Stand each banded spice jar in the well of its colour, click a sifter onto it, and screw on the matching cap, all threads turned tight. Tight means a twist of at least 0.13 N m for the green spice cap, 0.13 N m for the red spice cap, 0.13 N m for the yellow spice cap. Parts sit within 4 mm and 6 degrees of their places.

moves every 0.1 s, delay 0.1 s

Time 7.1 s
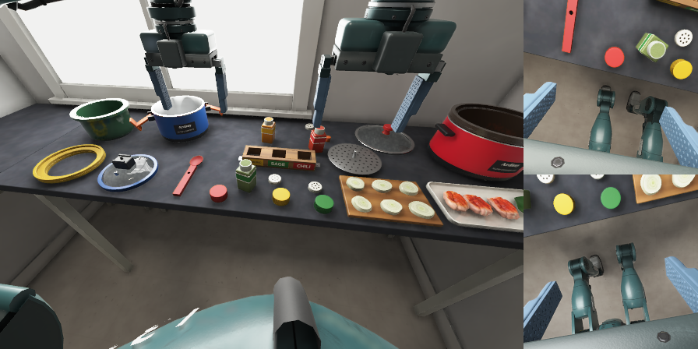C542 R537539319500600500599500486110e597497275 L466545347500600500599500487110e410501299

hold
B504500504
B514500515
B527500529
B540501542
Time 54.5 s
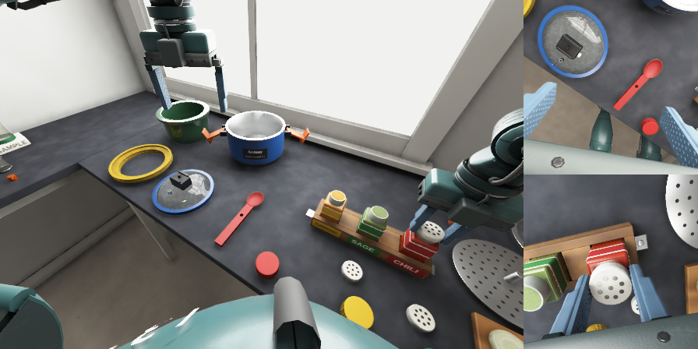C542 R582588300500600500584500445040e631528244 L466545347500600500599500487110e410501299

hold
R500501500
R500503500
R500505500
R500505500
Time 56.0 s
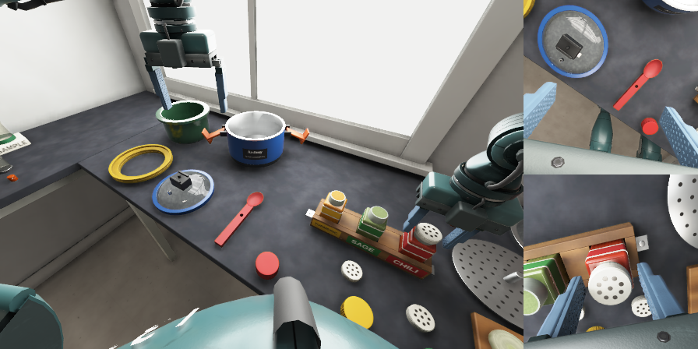C542 R581590300500600500584500445056e631528244 L466545347500600500599500487110e410501299

R494475504500497500500
R489473508500495500500
R487480510500495500500
R488490510500497500500e492487514
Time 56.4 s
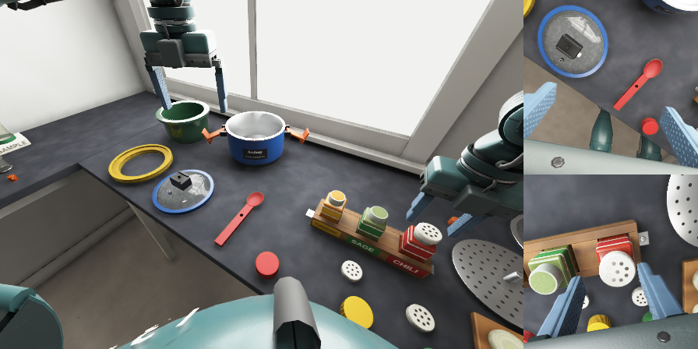C542 R579581302500600500586500449056e630525246 L466545347500600500599500487110e410501299

R492497506
hold
hold
hold
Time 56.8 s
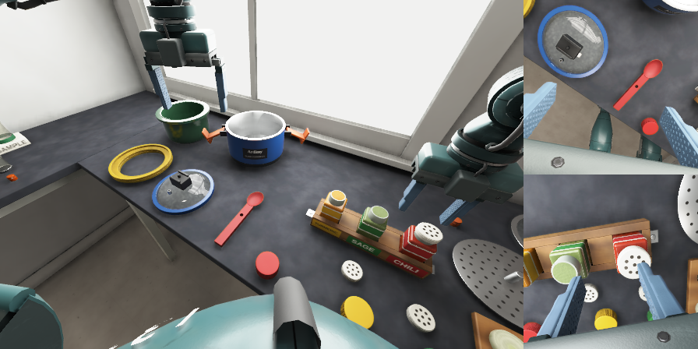C542 R576577305500600500587500451056e628521250 L466545347500600500599500487110e410501299

B499500499
B493501490
B481504473
B469507455
B460509443
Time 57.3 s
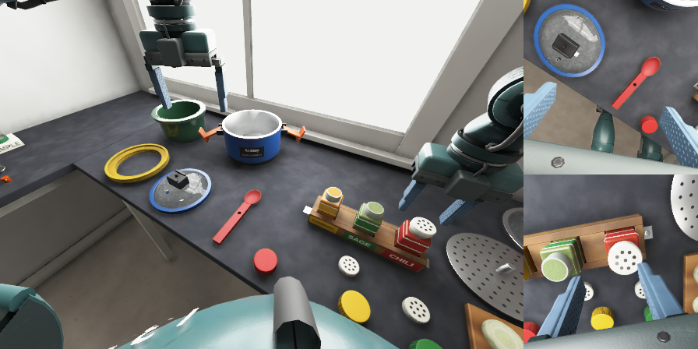C543 R576578304500600500587500451056e628521249 L466545347500600499599500487110e410501298

B456510438
B458509440
B465507450
B477505467
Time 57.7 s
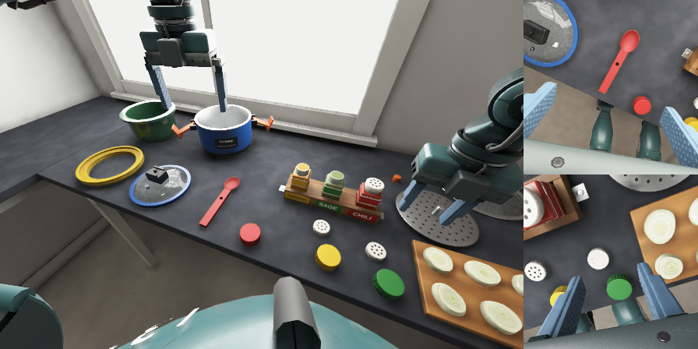C542 R576578305500600500587500451056e628521250 L466545347500600500599500487110e410501299

B490502485
hold
hold
hold
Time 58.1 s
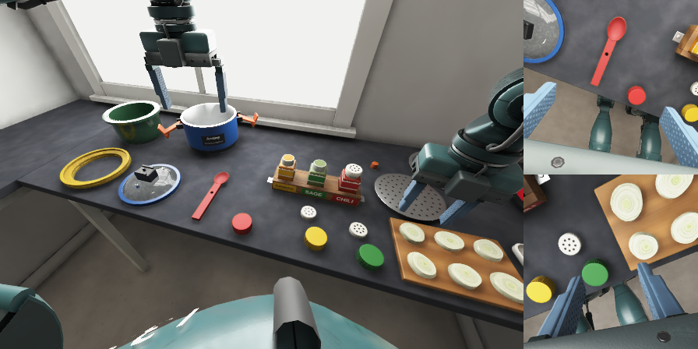C542 R576578305500600500587500451056e628521250 L466545347500600500599500487110e410501299

hold
hold
hold
R495503503500499500507 L496500505
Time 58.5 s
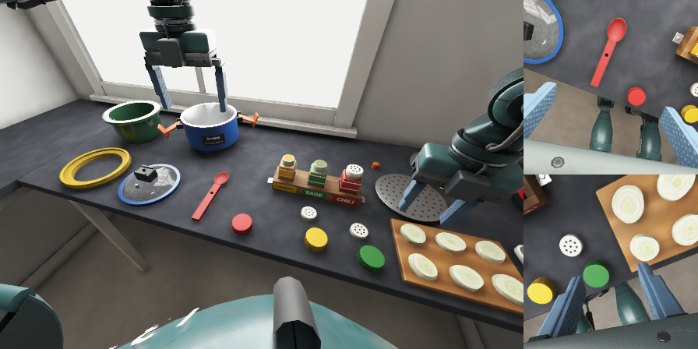C542 R576578304500600500587500451056e628521250 L466545347500600500599500487110e410501298

R490508507 L490500510
R485519511500498500500 L482501518
R482529512500498500500 L476501525
R481537513500497500500 L474500528
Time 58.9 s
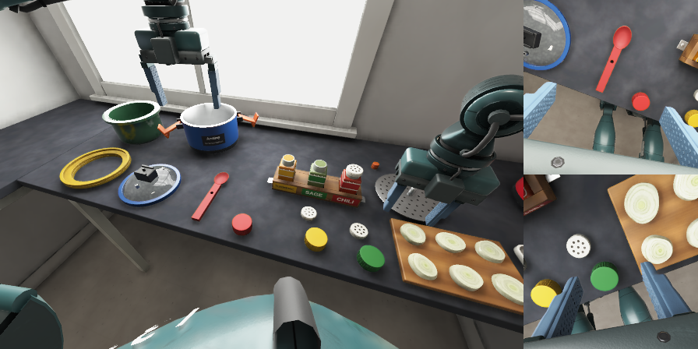C542 R571583308500600500588500453063e626521255 L461545353500600500599500487110e410502299

R481540513500496500500 L475500526
R483539512e487507526 L481500519
R485535511501497501500e487508523 L488500512
R489526507e490506516 L494500506501500501500
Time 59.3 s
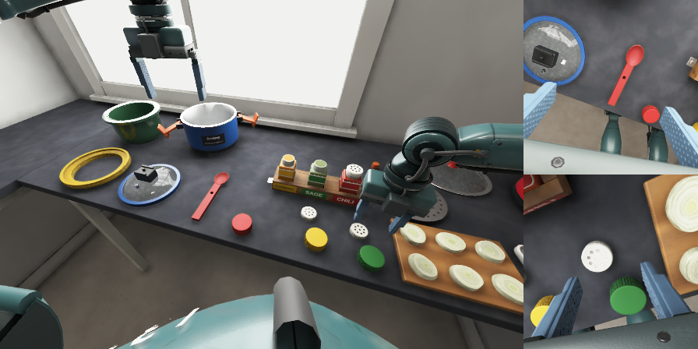C543 R564600313500600499590499457063e621524267 L452545362501600499599499487110e410505301

R493517504e494506510
R497507502500499500500
hold
hold
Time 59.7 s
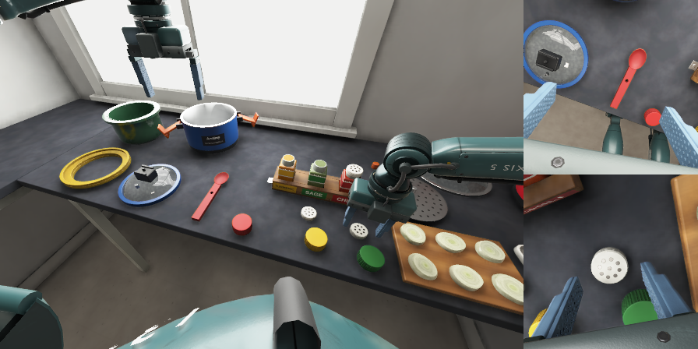C542 R561606315500600500591500459063e618526272 L451545363500600500599500487110e411505302

R500500500
R500501500500500500491
R501505502
R502509504
R502512503
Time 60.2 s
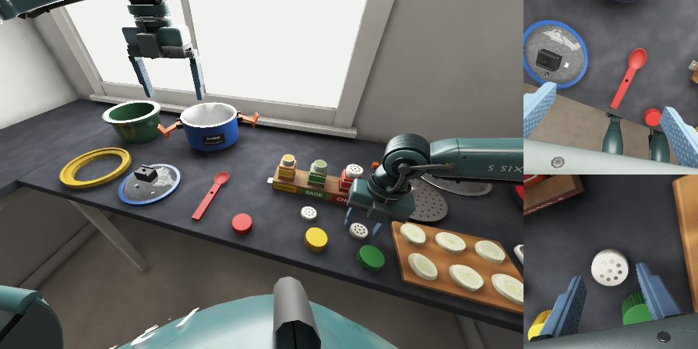C542 R561607315500600500591500459054e618526272 L451545363500600500599500487110e411505302

R501512501
R500508500
hold
hold
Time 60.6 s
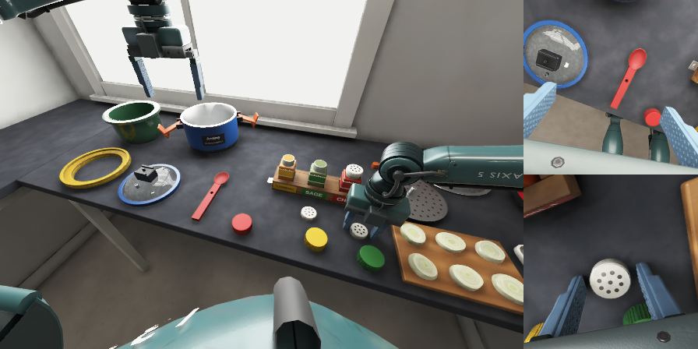C542 R562611316500600500591500459054e617528273 L451545363500600500599500487110e411505302

R500500500500500500476
hold
hold
hold
